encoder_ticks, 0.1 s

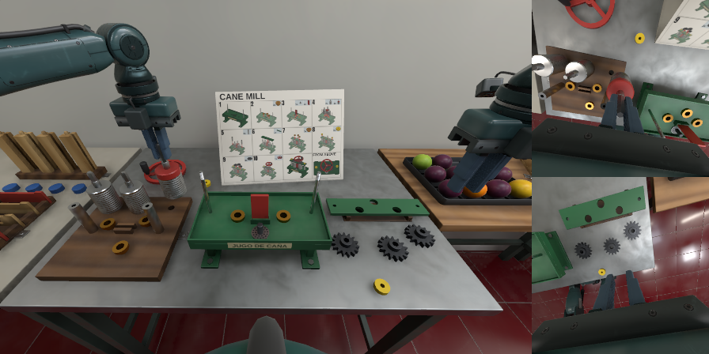R joints 108 70 -83 110 -75 111 -136, 384 -336 211, 0 0 -100, -1 -100 0, 21. L joints 114 40 -105 81 108 -94 37, 524 240 186, 0 0 -100, -4 -100 0, 12. Torso joints 292. Base. Head 0 38. Camera 116 1 433, 79 0 -61, 0 -100 0
3281,2845,1107,3302,1195,3307,498,21,3350,2502,856,2966,3280,974,2466,12,292,0,0,2048,2049,2478

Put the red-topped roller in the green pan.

3281,2846,1108,3304,1195,3306,498,21,3385,2446,872,2955,3319,946,2522,0,292,0,0,2048,2048,2478
